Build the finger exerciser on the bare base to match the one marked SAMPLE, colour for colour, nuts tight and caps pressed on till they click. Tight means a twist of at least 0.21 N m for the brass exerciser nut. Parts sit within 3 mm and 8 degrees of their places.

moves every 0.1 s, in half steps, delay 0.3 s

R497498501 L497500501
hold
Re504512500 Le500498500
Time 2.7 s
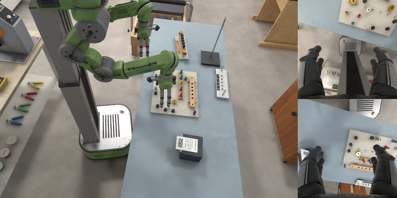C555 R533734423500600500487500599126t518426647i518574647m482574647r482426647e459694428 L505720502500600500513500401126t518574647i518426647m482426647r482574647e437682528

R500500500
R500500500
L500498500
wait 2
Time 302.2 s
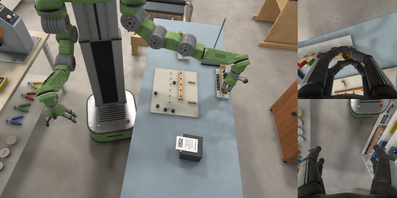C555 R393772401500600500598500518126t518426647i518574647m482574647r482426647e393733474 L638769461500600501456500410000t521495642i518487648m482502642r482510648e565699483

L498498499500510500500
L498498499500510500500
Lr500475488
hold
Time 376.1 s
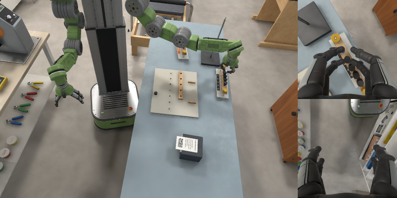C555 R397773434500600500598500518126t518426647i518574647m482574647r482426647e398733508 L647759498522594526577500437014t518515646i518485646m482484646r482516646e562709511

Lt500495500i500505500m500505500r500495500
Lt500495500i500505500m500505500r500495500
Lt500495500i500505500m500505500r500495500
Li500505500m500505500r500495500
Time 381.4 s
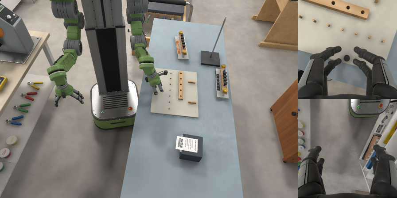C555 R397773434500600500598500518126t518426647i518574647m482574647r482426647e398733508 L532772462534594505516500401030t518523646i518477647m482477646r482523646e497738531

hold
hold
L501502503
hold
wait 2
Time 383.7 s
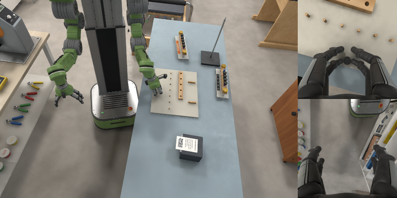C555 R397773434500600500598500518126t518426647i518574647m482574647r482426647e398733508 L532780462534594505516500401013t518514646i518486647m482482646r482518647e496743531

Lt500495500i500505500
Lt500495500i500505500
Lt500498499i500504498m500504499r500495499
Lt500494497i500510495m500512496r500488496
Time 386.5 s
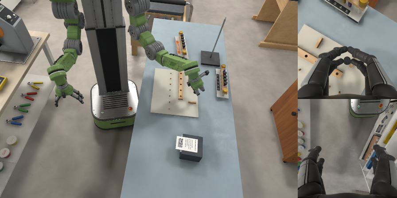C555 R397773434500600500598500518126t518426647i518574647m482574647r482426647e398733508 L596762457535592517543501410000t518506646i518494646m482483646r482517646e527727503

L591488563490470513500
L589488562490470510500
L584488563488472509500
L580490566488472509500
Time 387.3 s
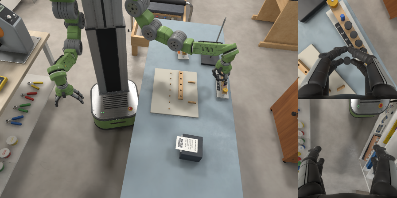C555 R397772434500600500598500518126t518426647i518574647m482574647r482426647e398733508 L632759482512598515574501433000t518506646i518494646m482483646r482517646e555712507

L538498572512498486500
L527500554510498490500
L513498530
hold
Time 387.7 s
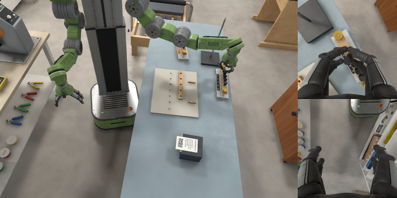C555 R397773434500600500598500518126t518426647i518574647m482574647r482426647e398733508 L645758500519596523577501436000t518506646i518494646m482483646r482517646e562709513

hold
hold
hold
L497498501
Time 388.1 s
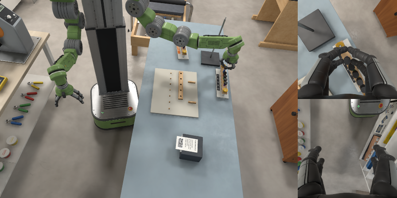C555 R397773434500600500598500518126t518426647i518574647m482574647r482426647e398733508 L648758506521594527577500437000t518506646i518494646m482483646r482517646e563710515

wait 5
L496496502
Li500503498
hold
hold
L497500501
L497506501
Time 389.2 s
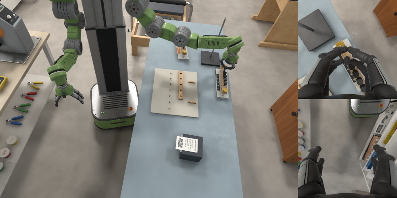C555 R397773434500600500598500518126t518426647i518574647m482574647r482426647e398733508 L648758506521594527577500437000t518506646i518493646m482483646r482517646e563711515

L498512503
L498518503
L496518502
L497516501
hold
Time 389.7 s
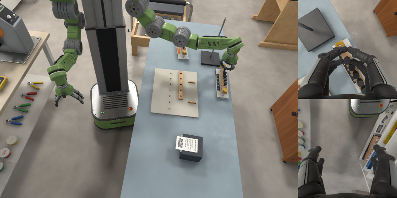C555 R397773434500600500598500518126t518426647i518574647m482574647r482426647e398733508 L648761506521594527577500437000t518506646i518493646m482483646r482517646e562712515

hold
hold
hold
hold
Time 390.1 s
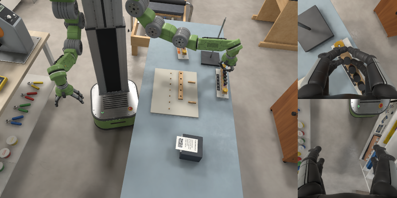C555 R397773434500600500598500518126t518426647i518574647m482574647r482426647e398733508 L648763506521594527577500437000t518506646i518493646m482483646r482517646e562713515

Lt500498499
Lt500504500i500497500m500502500r500498500
Lt500512500i500489501m500498500r500502500
Lt500516500i500485501m500497500r500504500
Lm500497500
Lt500506500
L497496501
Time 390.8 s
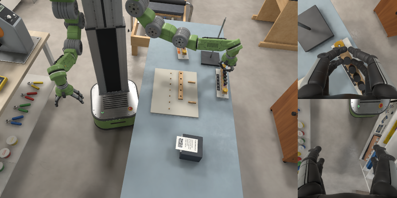C555 R397773434500600500598500518126t518426647i518574647m482574647r482426647e398733508 L648763506521594527577500437004t518510646i518491646m482482646r482518647e562713515

L497488501t500499500
L496482502t500498500i500503499m500503500r500497500
L498478503t500496500
L498480503t500499500i500504499r500497499
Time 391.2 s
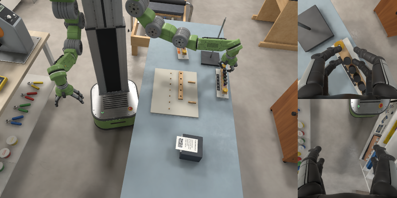C555 R397773434500600500598500518126t518426647i518574647m482574647r482426647e398733508 L648763506521594527577500437028t518522646i518478647m482479646r482521646e562713515

Li500500501m500500501r500499500
Lt500499500i500502500m500502500r500498500
Lt500494498i500508497m500509497r500491497
Lt500498501i500503500m500504500r500498501
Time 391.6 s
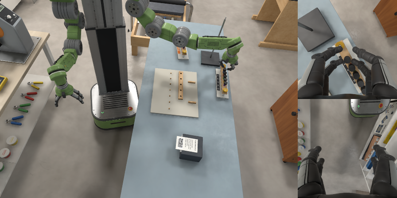C555 R397773434500600500598500518126t518426647i518574647m482574647r482426647e398733508 L648759506522594526577500437023t518519646i518481646m482482646r482518646e562711515

Lt500497501i500504501m500504501r500497501
Lt500498502m500502502r500499502
Lt500495500i500504500m500504500r500496500
Lt500494500i500506500m500506500r500495500
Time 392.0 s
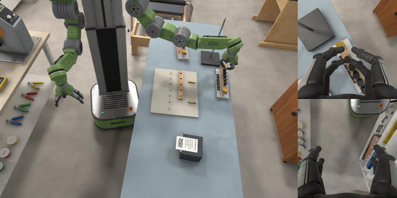C555 R397773434500600500598500518126t518426647i518574647m482574647r482426647e398733508 L648759506521594527577500437015t518516645i518486645m482487645r482513645e562711515

Lt500494500m500506500r500495500
Lt500495500i500505500m500505500r500495500
Lt500494500i500506500m500504500r500495500
L497504501t500497498i500504498m500504498r500496498
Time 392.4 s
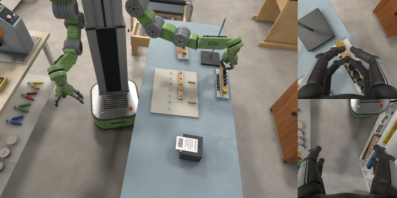C555 R397773434500600500598500518126t518426647i518574647m482574647r482426647e398733508 L648759506521594527577500437008t518512647i518488647m482490647r482511647e562711515

L497512501t500492496i500511495m500512494r500489495
L497518501t500489495i500516492m500518492r500483492
L496524502t500496499i500505498m500507498r500494498
L496524502r500494498
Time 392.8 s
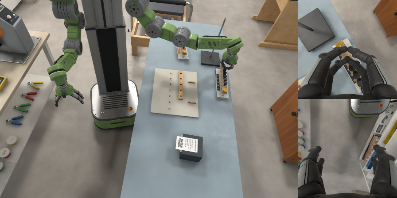C555 R397773434500600500598500518126t518426647i518574647m482574647r482426647e398733508 L648760506521594527577500437000t518507647i518493647m482494647r482507647e562711515

L498524503m500505498r500495498
Lt500497498
Li500505498m500504498
Lm500504499r500496499
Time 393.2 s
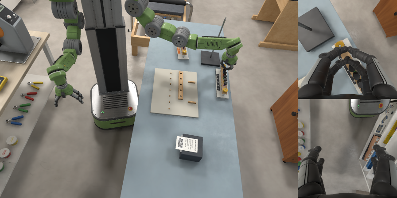C555 R397773434500600500598500518126t518426647i518574647m482574647r482426647e398733508 L648761506522594526577499437000t518506646i518494646m482496646r482507646e562712515

L496522502t500497499m500504499
L496522502502500501500i500504498m500504499
L496512502m500503499r500497499
L496498502
L483482506499500502500t500501499i500501499m500499500r500501500
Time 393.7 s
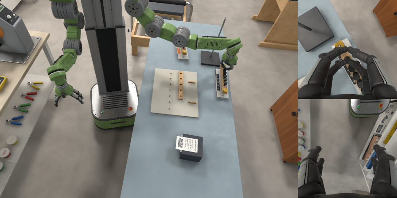C555 R397773434500600500598500518126t518426647i518574647m482574647r482426647e398733508 L648761506522594526577499437000t518506646i518494646m482495645r482506645e563712515

L461466512496500502500t500511500i500490500m500488501r500511501
L437452517495500504500t500519500i500481501m500479501r500520501
L419444521494500506500t500518501i500480501m500479501r500520501
L412444521493500508500t500511500r500513500
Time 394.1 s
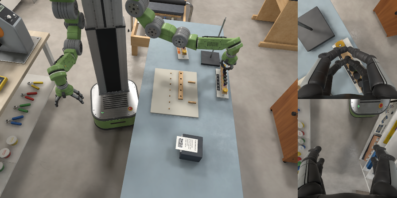C555 R398773434500600500598500518126t518426647i518574647m482574647r482426647e398733508 L647760506521594526577500437000t518507646i518494646m482494646r482507646e561713516

L413448520493500508500i500494500m500494500
L417448520493498508500r500501500
L420450519494498510500e443454523
Re501502498 L431456516495500509500m500501500r500499500
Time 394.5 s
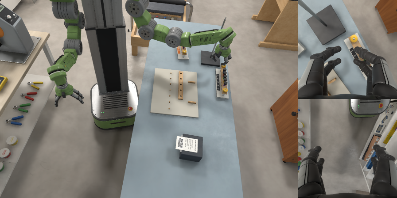C555 R397772434500600500598500518126t518426647i518574647m482574647r482426647e398733508 L631749509519596521577499436035t518526647i518475647m482474647r482526647e551716520

L446466513496500507500
L467484509
L488492505500498504500t500499500i500501500m500501500r500499500
Lm500501500
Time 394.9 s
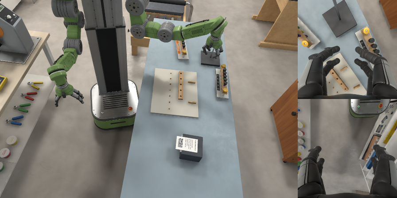C555 R397772434500600500598500518126t518426647i518574647m482574647r482426647e398732508 L615739513516597516577498436038t518527646i518473647m482472647r482528647e539710525

hold
hold
hold
hold
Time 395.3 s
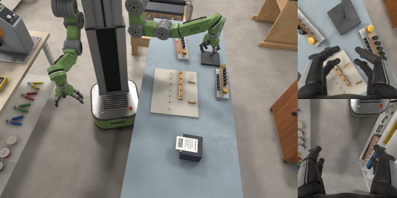C555 R397773434500600500598500518126t518426647i518574647m482574647r482426647e398733508 L611737514513598515577500437036t518526646i518474647m482473647r482527647e537707526

hold
hold
hold
hold
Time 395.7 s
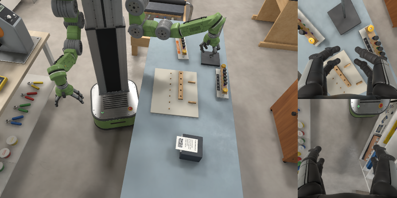C555 R397772434500600500598500518126t518426647i518574647m482574647r482426647e398733508 L611737514513598515577500437036t518526646i518474647m482474647r482526646e537707526

hold
hold
hold
hold
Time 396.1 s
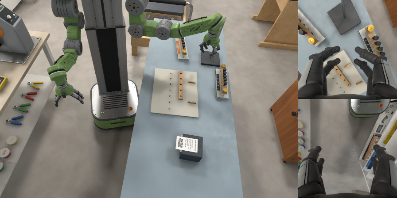C555 R397773434500600500598500518126t518426647i518574647m482574647r482426647e398733508 L611737514512598515577500437036t518526646i518474647m482474647r482526646e537707526

hold
hold
hold
hold
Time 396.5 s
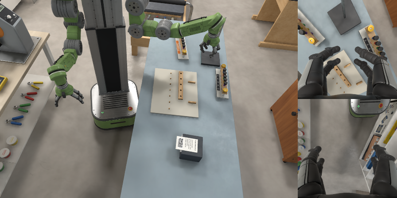C555 R397773434500600500598500518126t518426647i518574647m482574647r482426647e398733508 L611737514512598515577500437036t518526646i518474647m482474647r482526646e537707526

done
